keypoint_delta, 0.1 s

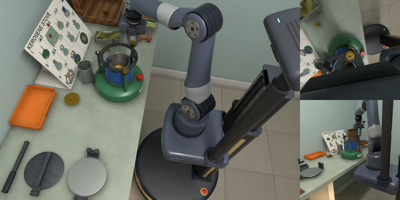R -8 799 835, 0 100 0, 99 0 -11, 27. Base. Camera 1035, 8 84 54, 100 -9 0

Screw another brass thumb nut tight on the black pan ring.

R500500500511501519488501482 B500500500
